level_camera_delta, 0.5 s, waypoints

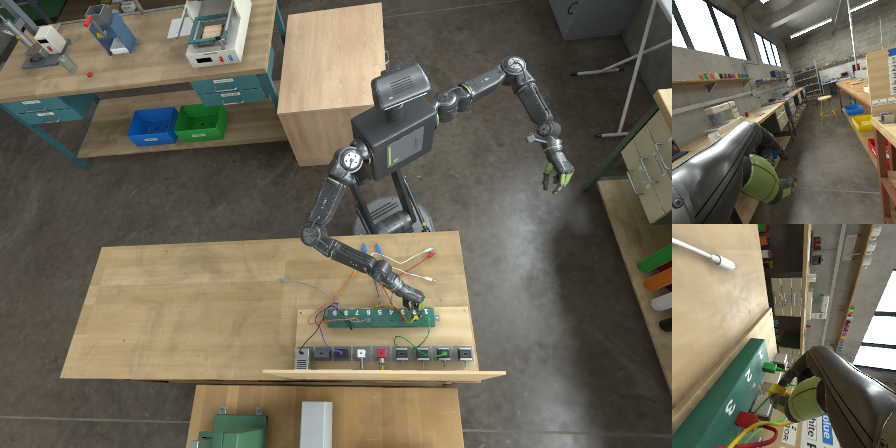R 96 1397 285, 6 64 -77, 100 -6 3, 3, tips 19 34 125, 15 60 126, 7 45 63, -10 43 56, -22 42 50. L 628 1265 712, -19 78 -59, -42 48 77, 13, tips 15 -27 124, 15 -67 125, 7 -44 74, -10 -41 66, -21 -39 59. Base. Camera 1492, -13 89 44, 99 15 0

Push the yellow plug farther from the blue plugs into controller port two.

R497512498493481517497t499515495i503486495m500500500r500500501l500500500 L500500500500500500501t500500500m500500499r500500500l500500500 B500500500
